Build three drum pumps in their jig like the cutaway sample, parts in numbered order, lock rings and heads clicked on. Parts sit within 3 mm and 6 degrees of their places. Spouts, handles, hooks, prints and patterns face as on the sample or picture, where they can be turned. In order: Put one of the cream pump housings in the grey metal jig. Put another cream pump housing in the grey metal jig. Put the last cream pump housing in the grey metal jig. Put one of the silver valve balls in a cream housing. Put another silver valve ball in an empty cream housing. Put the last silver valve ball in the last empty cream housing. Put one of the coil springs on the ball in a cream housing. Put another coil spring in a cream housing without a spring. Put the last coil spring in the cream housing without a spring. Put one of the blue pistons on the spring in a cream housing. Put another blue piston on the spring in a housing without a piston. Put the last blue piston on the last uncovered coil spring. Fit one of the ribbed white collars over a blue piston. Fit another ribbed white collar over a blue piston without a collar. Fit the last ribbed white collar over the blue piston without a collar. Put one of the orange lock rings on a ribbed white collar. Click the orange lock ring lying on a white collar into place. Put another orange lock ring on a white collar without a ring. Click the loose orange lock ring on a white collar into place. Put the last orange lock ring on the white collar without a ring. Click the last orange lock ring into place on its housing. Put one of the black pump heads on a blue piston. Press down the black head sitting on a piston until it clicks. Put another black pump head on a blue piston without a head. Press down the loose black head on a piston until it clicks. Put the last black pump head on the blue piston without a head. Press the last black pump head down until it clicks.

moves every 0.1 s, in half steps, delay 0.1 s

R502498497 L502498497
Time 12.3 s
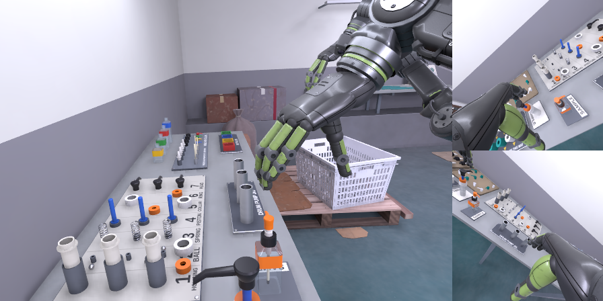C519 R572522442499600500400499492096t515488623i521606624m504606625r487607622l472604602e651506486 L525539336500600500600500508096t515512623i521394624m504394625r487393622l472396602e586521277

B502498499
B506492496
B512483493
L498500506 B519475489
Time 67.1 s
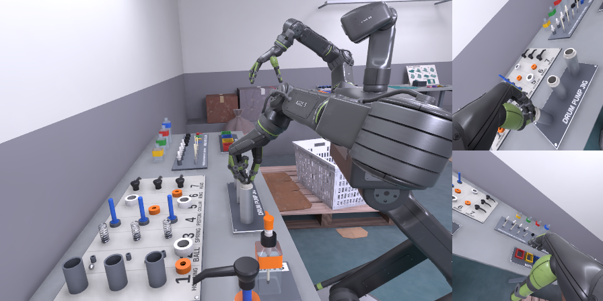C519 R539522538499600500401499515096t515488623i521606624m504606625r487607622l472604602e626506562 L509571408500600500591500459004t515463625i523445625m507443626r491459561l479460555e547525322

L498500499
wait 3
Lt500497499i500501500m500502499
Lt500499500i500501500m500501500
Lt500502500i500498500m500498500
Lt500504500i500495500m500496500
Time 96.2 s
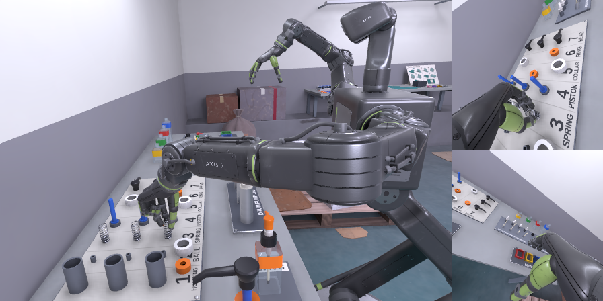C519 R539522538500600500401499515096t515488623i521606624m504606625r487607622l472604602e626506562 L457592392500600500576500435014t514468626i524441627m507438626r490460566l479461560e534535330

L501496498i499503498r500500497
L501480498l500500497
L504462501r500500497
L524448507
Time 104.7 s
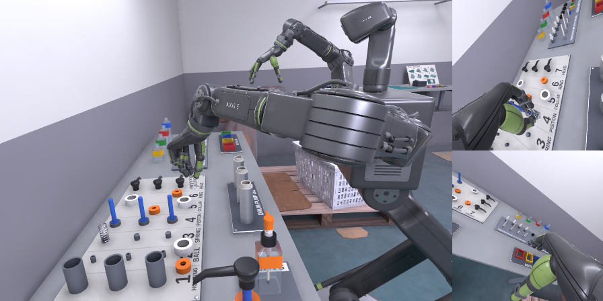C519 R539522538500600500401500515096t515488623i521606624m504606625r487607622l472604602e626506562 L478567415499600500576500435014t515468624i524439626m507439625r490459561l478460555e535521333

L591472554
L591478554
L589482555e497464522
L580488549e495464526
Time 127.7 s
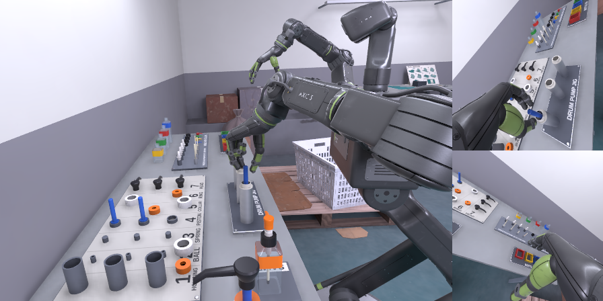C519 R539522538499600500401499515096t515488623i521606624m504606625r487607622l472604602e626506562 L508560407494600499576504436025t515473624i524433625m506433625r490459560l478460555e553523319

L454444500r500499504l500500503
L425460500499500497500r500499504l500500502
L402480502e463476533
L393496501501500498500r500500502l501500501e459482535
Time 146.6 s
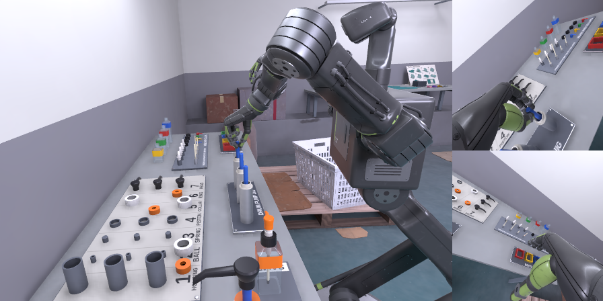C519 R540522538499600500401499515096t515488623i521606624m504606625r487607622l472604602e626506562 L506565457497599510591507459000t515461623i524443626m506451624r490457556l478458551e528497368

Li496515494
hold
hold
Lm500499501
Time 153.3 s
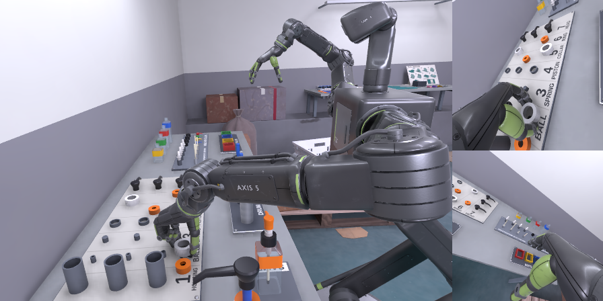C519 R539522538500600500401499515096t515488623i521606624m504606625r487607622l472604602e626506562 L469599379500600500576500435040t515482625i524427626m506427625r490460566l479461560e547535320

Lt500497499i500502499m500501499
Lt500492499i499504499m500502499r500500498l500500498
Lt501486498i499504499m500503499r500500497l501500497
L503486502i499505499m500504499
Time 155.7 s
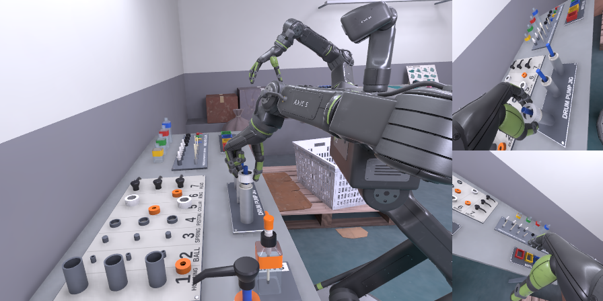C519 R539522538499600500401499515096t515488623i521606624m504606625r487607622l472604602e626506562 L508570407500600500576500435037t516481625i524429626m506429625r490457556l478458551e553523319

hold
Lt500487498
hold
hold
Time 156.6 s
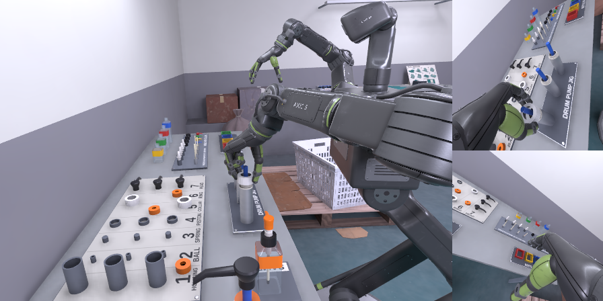C519 R539522538499600500401499515096t515488623i521606624m504606625r487607622l472604602e626506562 L508570407500600500576500435037t515481625i524429626m506428625r490457556l478458551e553524319

L499506504
L501512503
L500516500
L500518500
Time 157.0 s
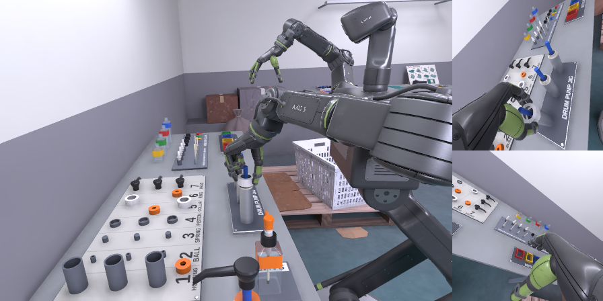C519 R539522538499600500401499515096t515488623i521606624m504606625r487607622l472604602e626506562 L508573408500600500576500435037t515481625i524429626m506428625r490457556l478458551e552524319

L500522500
L500522500
L501518498
L501512498
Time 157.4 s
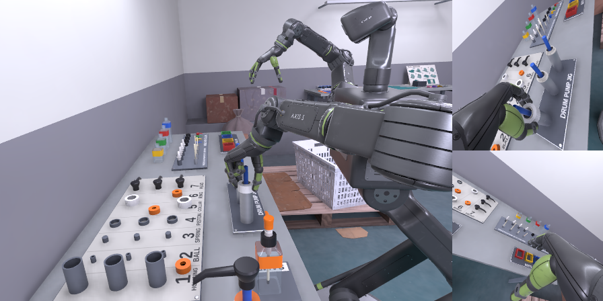C519 R539522538499600500401499515096t515488623i521606624m504606625r487607622l472604602e626506562 L508578408500600500576500435037t515481625i524429626m506428625r490457556l478458551e551526319

hold
hold
hold
hold
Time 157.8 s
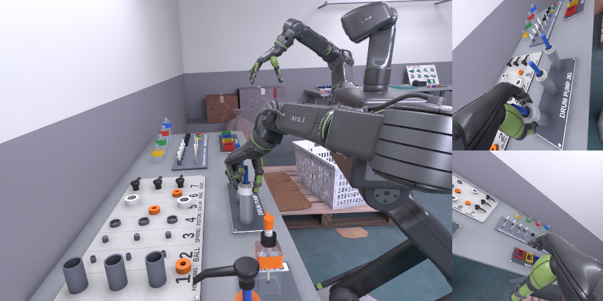C519 R540522538499600500401499515096t515488623i521606624m504606625r487607622l472604602e626506562 L508578408500600500576500435037t515481625i524429626m506428625r490457556l478458551e551526319

hold
hold
hold
hold
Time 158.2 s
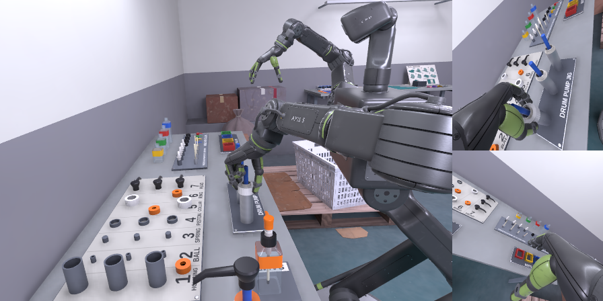C519 R540522538499600500401499515096t515488623i521606624m504606625r487607622l472604602e626506562 L508578408500600500576500435037t515481625i524429626m506428625r490457556l478458551e551526319

hold
hold
hold
hold
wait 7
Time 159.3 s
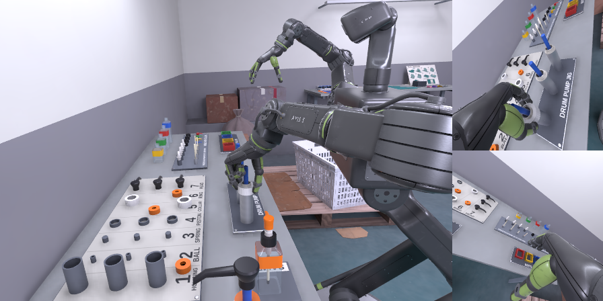C519 R539522538499600500401499515096t515488623i521606624m504606625r487607622l472604602e626506562 L508578408500600500576500435037t515481625i524429626m506428625r490457556l478458551e551526319

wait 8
Lt502487498i500507499
hold
hold
hold
hold
Lt501493499i499504499m500503499
L498502499t500499500i500501500m500501500
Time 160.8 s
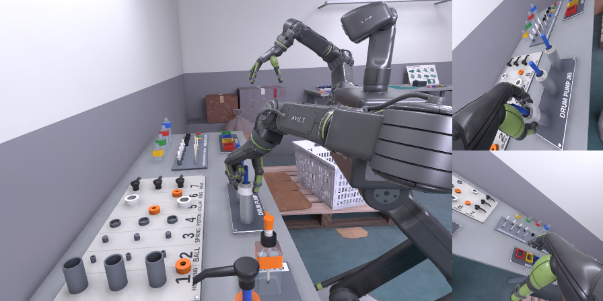C519 R539522538499600500401499515096t515488623i521606624m504606625r487607622l472604602e626506562 L508578408500600500576500435037t515481625i525429626m506428625r490457556l478458551e551526319

Lt500502500i500498500m500498500
Lt500504500i500496500m500496500
Lt500508500i500488500m500490500r500501502l500501501
L500496500r500502504l500501504
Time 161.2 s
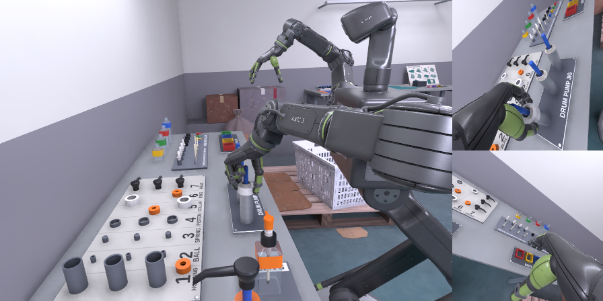C519 R539522538499600500401499515096t515488623i521606624m504606625r487607622l472604602e626506562 L508578408500600500576500435043t515484625i524426626m506426625r490457556l478458551e551526319

L500470500t500503500i499494500m500495500r500503505l500501503
L500440500r500501506l501501505e508476503
L500416500e511466505
L497404501r500499504l500500503
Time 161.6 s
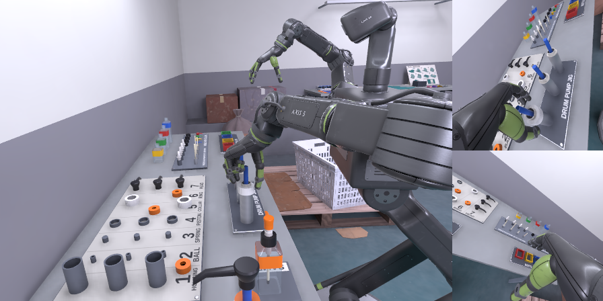C519 R539522538500600500401499515096t515488623i521606624m504606625r487607622l472604602e626506562 L508570408500600500576500435055t515488625i524418626m506419625r490460562l478460556e553522320

L486418507r500500502l500500502
L469444513r500500502
L444482525
L422510537r500501501l501500501
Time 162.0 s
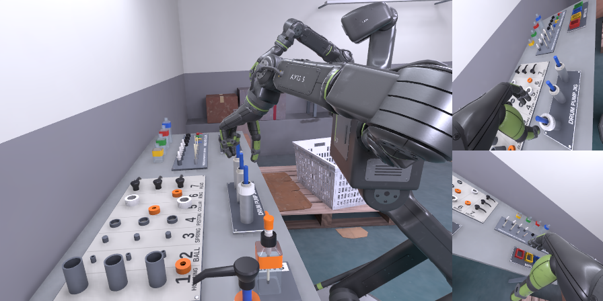C519 R540522538499600501401499515096t515488623i521606624m504606625r487607622l472604602e626506562 L504555410500600500576500435055t515488625i524418626m506419625r490459565l478460558e549515325

L413534543e441480552
L413548543e443488553
L418556539l500501501
L422564537
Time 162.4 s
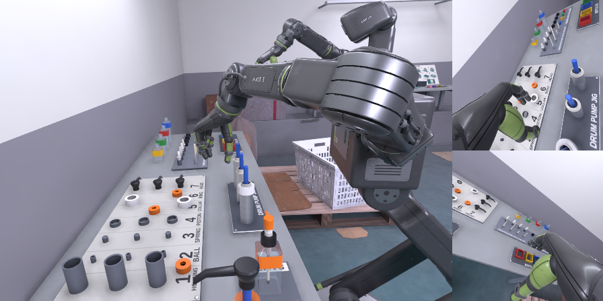C519 R539522538500600500401499515096t515488623i521606624m504606625r487607622l472604602e626506562 L485563420501600500576499435055t515488625i524418626m506419625r490460566l479460559e536513337

L426568535
L430574533
L438578528e455526549
L446582524
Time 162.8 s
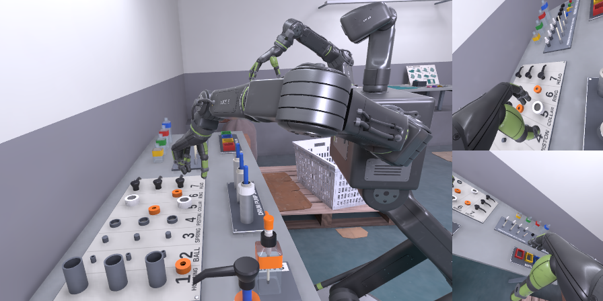C519 R539522538500600500401499515096t515488623i521606624m504606625r487607622l472604602e626506562 L469578428501600500576499435055t515488625i524418626m506419625r490460566l478461560e525518348

L463572516
L483556508
L494530501
hold
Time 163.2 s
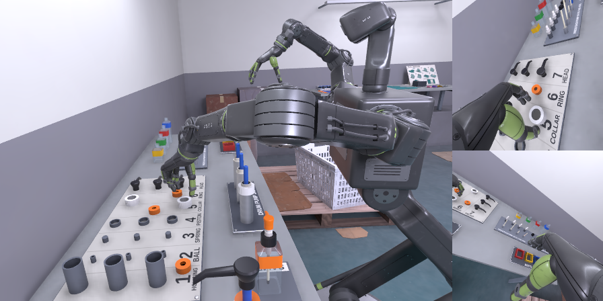C519 R539522538500600500401500515096t515488623i521606624m504606625r487607622l472604602e626506562 L462592432501600500576499435055t515488625i524418626m506419625r490460566l478461560e520524353

L502500497
hold
L502502497
L501516498
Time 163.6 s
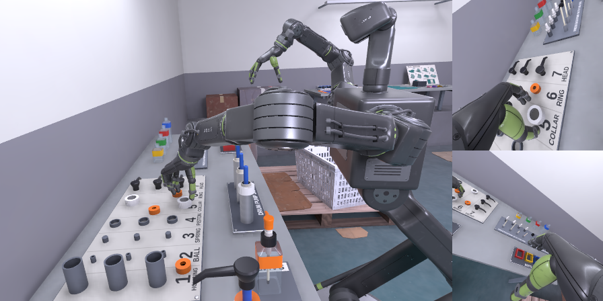C519 R539522538500600500401499515096t515488623i521606624m504606625r487607622l472604602e626506562 L462593432500600500576500435055t515488625i524418626m506419625r490460566l478461560e520525353

L501532498
L504530498
L504520498
L501508498
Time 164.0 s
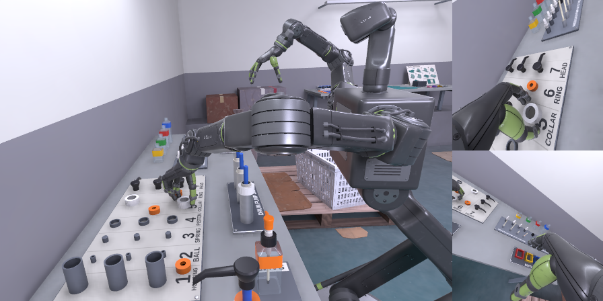C519 R539522538500600500401500515096t515488623i521606624m504606625r487607622l472604602e626506562 L462599432500600500576500435055t515488625i524418626m506419625r490460566l478461560e519527353

L501502498
hold
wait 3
L504498498
hold
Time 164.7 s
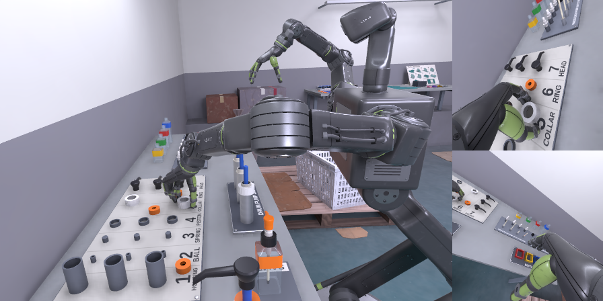C519 R539522538500600500401500515096t515488623i521606624m504606625r487607622l472604602e626506562 L463600432500600500576500435055t515488625i524418626m506419625r490460566l478461560e519528353

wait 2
Lt500495500i500504500m500505500
hold
L500496500i500505500m500505500
Lt500496500i500506500m500505500
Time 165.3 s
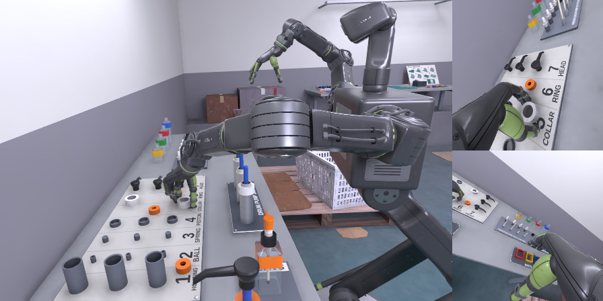C519 R539522538500600500401500515096t515488623i521606624m504606625r487607622l472604602e626506562 L463599431500600500576500435047t515484625i523422626m506423625r490460566l478461560e519528353

L501498498t500495500i500506500m500505500
Li500507500m500505500e501492503
Lt500499500i500507500m500505500
Lt500497499i500503499m500501499
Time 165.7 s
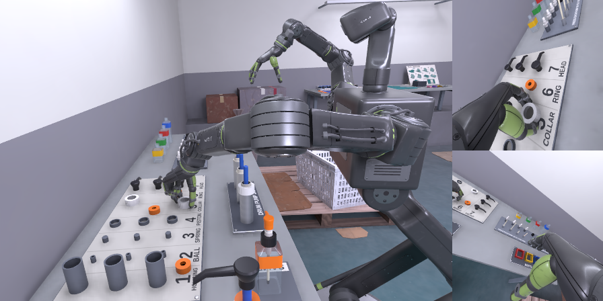C519 R539522538500600500401500515096t515488623i521606624m504606625r487607622l472604602e626506562 L463599431500600500576500435039t515482625i524428626m506428626r490460566l478461560e519527354

Lt500491498i500503499m500502499r500499499l500499498
Lt501485497i499504498m500503498r500500497l501500497
L506486499i499506499l501499497
L513462499i499507499m500506499r500500497l501499497
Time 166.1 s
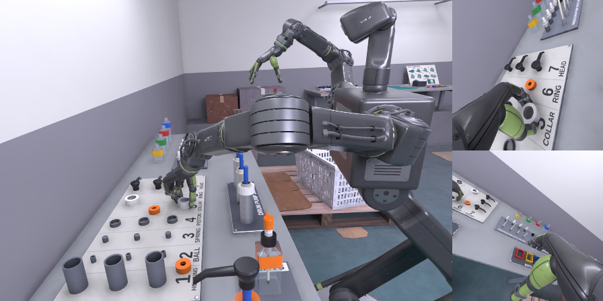C519 R539522538500600500401500515096t515488623i521606624m504606625r487607622l472604602e626506562 L463599431500600500576500435037t515480624i524428626m506428625r490460564l479461558e519526353

L526436498r500500497
L542418499l500500498
L555406501r500500497l500500498e531450480
L559404501e533448479
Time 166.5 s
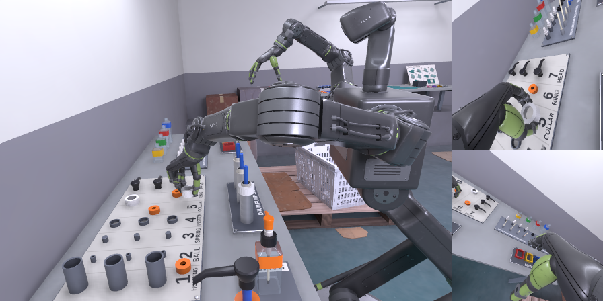C519 R539522538500600500401500515096t515488623i521606624m504606625r487607622l472604602e626506562 L469585432500600500576500435037t515480624i524428626m506428625r490460561l479460555e524518349

L564410502i499507498r500499497l500499498e534454482
L565410500
L568414500
L571414502r500499498l500499498
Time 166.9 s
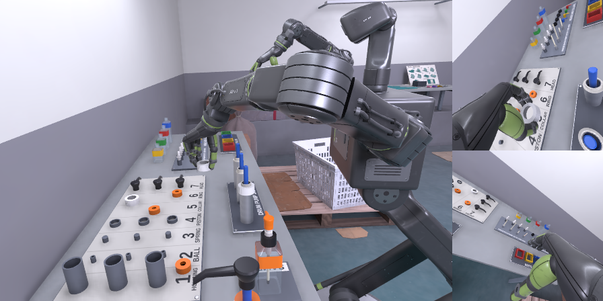C519 R539522538500600500401500515096t515488623i521606624m504606625r487607622l472604602e626506562 L483565432500600500576500435037t515480624i524428625m506428625r490459558l478459553e532509344

L575424502
L579436500e537462488
L574462501m500506498r500499499
L559500501
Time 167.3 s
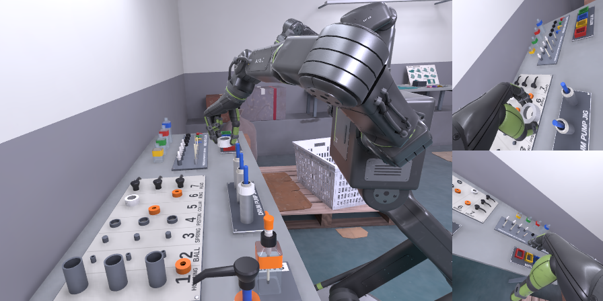C519 R539522538500600500401500515096t515488623i521606624m504606625r487607622l472604602e626506562 L500550432500600500576500435037t515480624i524428625m506428625r490459556l478458551e539502341

L539544500500500500500
L518580498
L507588497
L501572498e482520505
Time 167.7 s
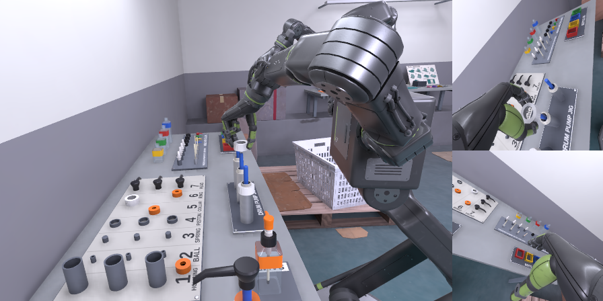C519 R540522538499600500401499515096t515488623i521606624m504606625r487607622l472604602e626506562 L507562432500600500576500435037t515480624i524429625m506428625r490458556l478458551e537505340

L501546498e491508506
L503518499e495504504
hold
hold
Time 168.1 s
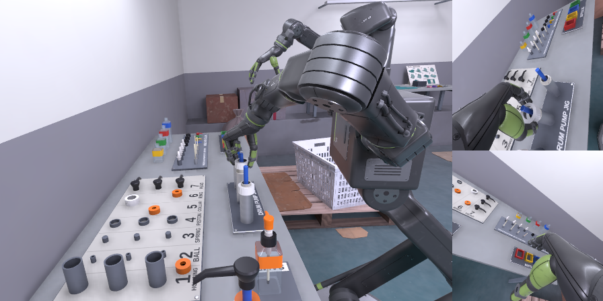C519 R539522538499600500401499515096t515488623i521606624m504606625r487607622l472604602e626506562 L508570432500600500576500435037t515480624i524429625m506428625r490458556l478458551e536507341

L499500497
L498502499
L497506501
L494510501
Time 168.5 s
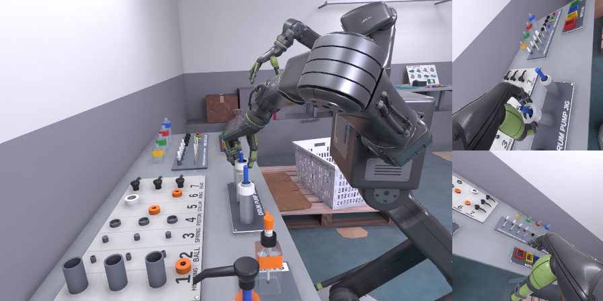C519 R539522538500600500401499515096t515488623i521606624m504606625r487607622l472604602e626506562 L507571433500600500576500435037t515480624i524429625m506428625r490458556l478458551e535507341

L497514501
L500518500
L501522498
L501522498
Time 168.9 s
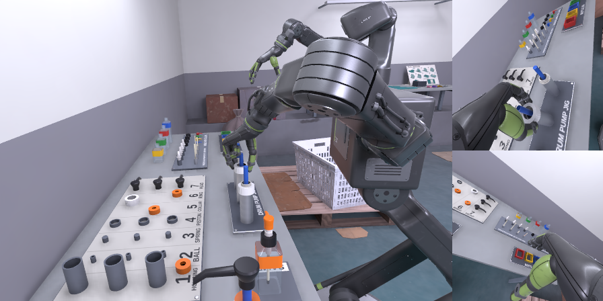C519 R539522538499600500401499515096t515488623i521606624m504606625r487607622l472604602e626506562 L507575433500600500576500435037t515480624i524429625m506428625r490458556l478458551e534509342

L501520498
L501516498
Lt502488498r499499500
hold
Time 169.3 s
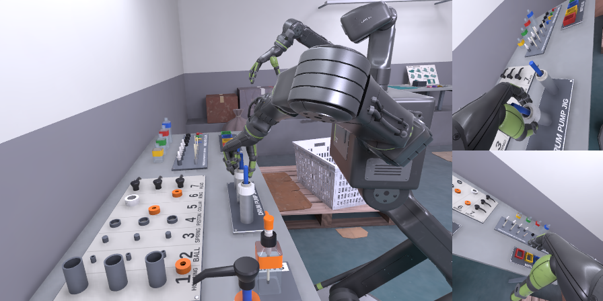C519 R539522538499600500401499515096t515488623i521606624m504606625r487607622l472604602e626506562 L507578433500600500576500435037t515480624i524429625m506429625r490458556l478458551e533510342

hold
hold
hold
hold
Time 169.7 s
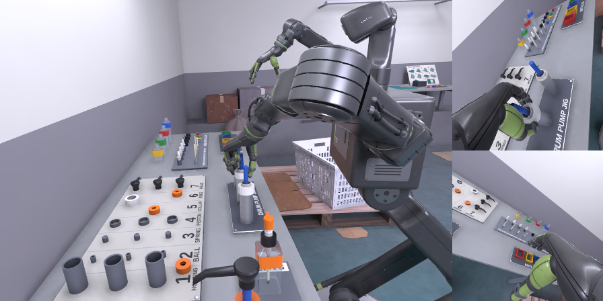C519 R539522538499600500401499515096t515488623i521606624m504606625r487607622l472604602e626506562 L507578433500600500576500435037t516481624i524429625m506429625r490457556l478458551e533510342

hold
hold
hold
hold
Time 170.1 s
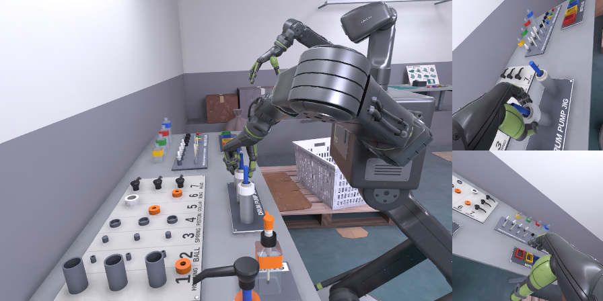C519 R539522538499600500401499515096t515488623i521606624m504606625r487607622l472604602e626506562 L507578433500600500576500435037t516481624i524429625m506429625r490457556l478458551e533510342

L499502497t500492499i500504499m500503499
L499504497t500498500i500501500m500501500
Lt500502500i500498500m500498500
Lt500504500i500496500m500496500
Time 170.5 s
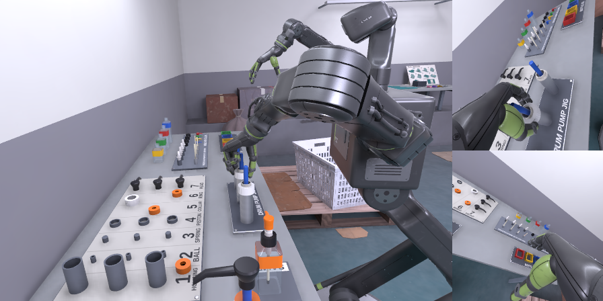C519 R540522538499600500401499515096t515488623i521606624m504606625r487607622l472604602e626506562 L507578433500600500576500435039t516482624i524428625m506428625r490457556l478458551e532511342

Lt500506500i500492500m500492500r500500501l500500501
L501494498t500507500i500492500m500492500r500502504l500502504
L501468498t499504500r500501503l500501503
L500438500t499501500r500502506l501502505e523470498
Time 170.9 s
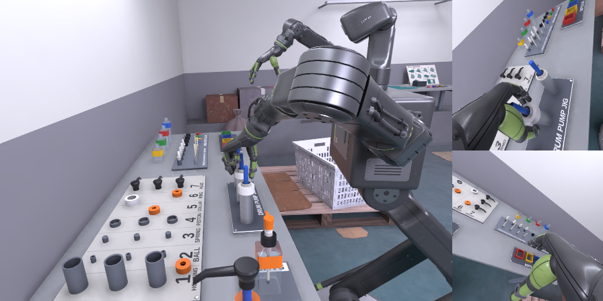C519 R539522538500600500401499515096t515488623i521606624m504606625r487607622l472604602e626506562 L507576433500600500576500435054t516488624i524419625m506419625r490459559l478460554e533510342

L500414500l500500503e528462497
L498404499r500500504e528466497
L482420498500498500500r500500502l500500502
L462446496500496500500r500500502
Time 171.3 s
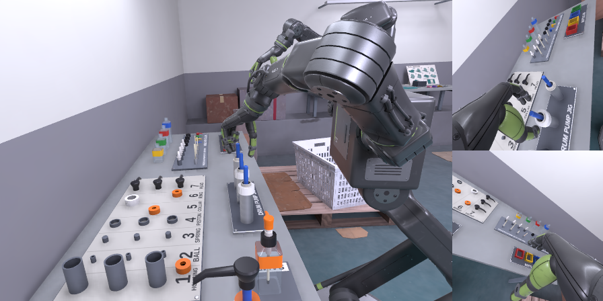C519 R540522538499600500401499515096t515488623i521606624m504606625r487607622l472604602e626506562 L505558433499600500577500436054t515488624i524419625m506419625r490459564l478460557e539503341

L428472495500492500500r500500502
L402496495498488499500r500500502l501500501e473504525
L392514492498486499500e467510531
L391520494500486500500e466514533
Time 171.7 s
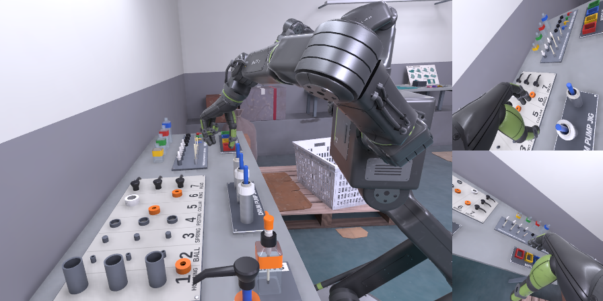C519 R539522538499600500401499515096t515488623i521606624m504606625r487607622l472604602e626506562 L486555432501600499581499442054t515488624i524419625m506419625r490460566l478460559e534504346

L395528495502488501500l500501501e463520533
L396532493501488503500e461524536
L396536493501488503500e460526541
L398538494499488502500l501500500
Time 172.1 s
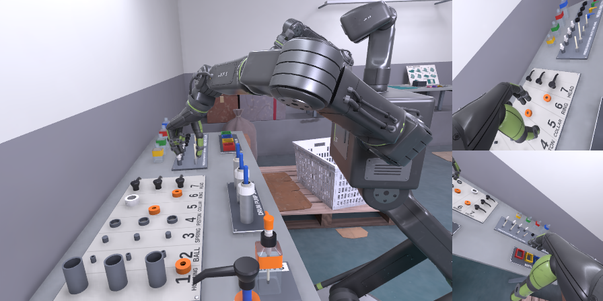C519 R539522538500600500401499515096t515488623i521606624m504606625r487607622l472604602e626506562 L463562432501600500586499450054t515488624i524419625m506419625r490460566l478461560e525509355

L401540494499488502500
L401542494501488503500
L401546494501486503500
L402548495501486503500e464548568
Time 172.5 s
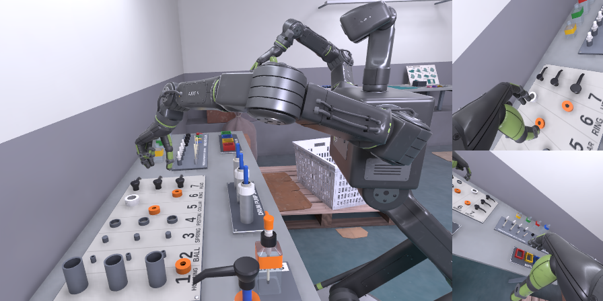C519 R539522538500600500401499515096t515488623i521606624m504606625r487607622l472604602e626506562 L441572431501600499591499458054t515488624i524419625m506419625r490460566l479461559e517518366

L407552495501488503500e466556576
L411554496501490503500e470566584
L437552496501492503500
L461544498
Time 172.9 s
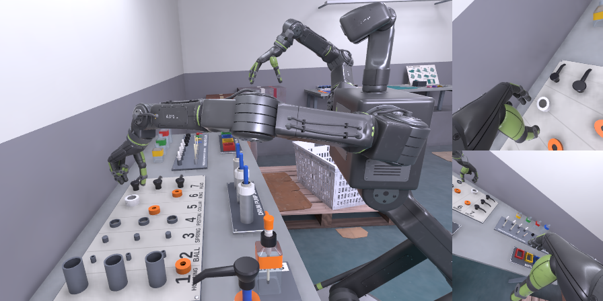C519 R539522538500600500401500515096t515488623i521606624m504606625r487607622l472604602e626506562 L423583431501600500594499465054t515488624i524419625m506419625r490460566l479461559e511531383

L481526497
hold
hold
hold
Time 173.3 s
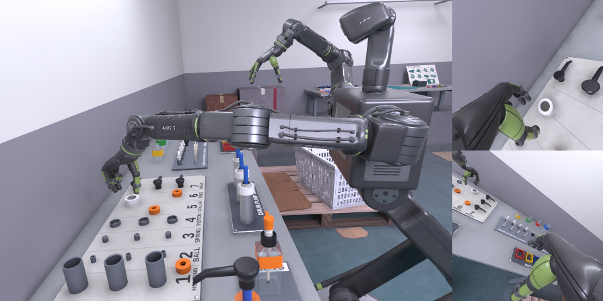C519 R539522538500600500401499515096t515488623i521606624m504606625r487607622l472604602e627506562 L420587431500600500594500465054t515488624i524419625m506419625r490460566l479461559e510535386

B500500499
B500500493
B500500484
B500500482
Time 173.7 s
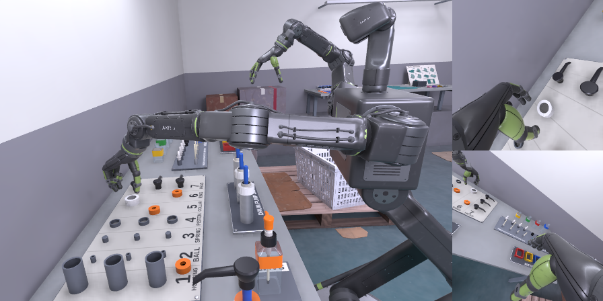C519 R541522540500600500402500517096t515488623i521606624m504606625r487607622l472604602e629506561 L420587435500600500593500463054t515488624i524419625m506419625r490460566l479461559e509535388

hold
hold
hold
hold
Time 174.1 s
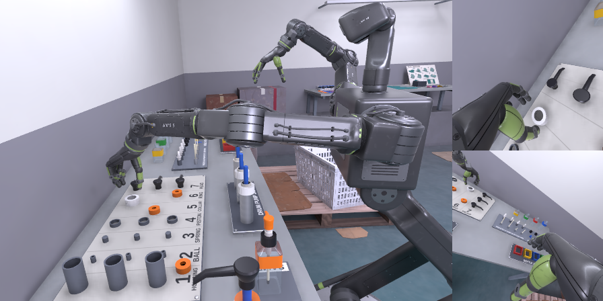C519 R543522541500600500402500519096t515488623i521606624m504606625r487607622l472604602e631506561 L420587438500600500592500462054t515488624i524419625m506419625r490460566l479461559e508535390

hold
hold
L503518499
L503536499
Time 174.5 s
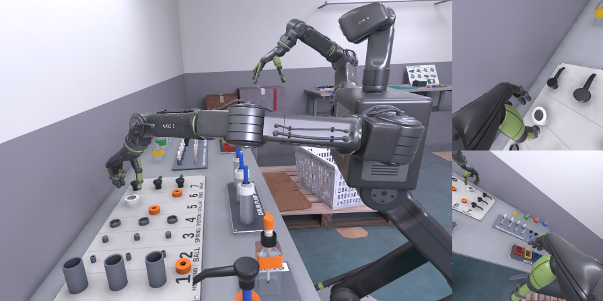C519 R543522541500600500402500519096t515488623i521606624m504606625r487607622l472604602e631506561 L420588438500600500592500462054t515488624i524419625m506419625r490460566l479461559e508535390

L503530499
hold
hold
hold
